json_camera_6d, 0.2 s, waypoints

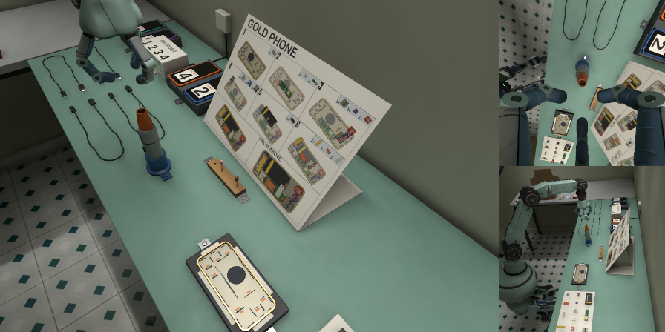R -220 -164 558, -1 67 74, 92 -29 28, 48, tips 0 -32 133, 28 16 133, -28 16 133. Base. Camera 561, 1 -66 -75
{"arm": {"position": [-0.220, -0.164, 0.558], "rotation": [-0.401, -0.684, 0.609, 0.916, -0.291, 0.277], "gripper": 0.048, "thumb": [0.000, -0.032, 0.133], "index": [0.028, 0.016, 0.133], "middle": [-0.028, 0.016, 0.133]}, "base": [0.000, 0.000, 0.000]}

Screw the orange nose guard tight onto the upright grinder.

{"done": true}
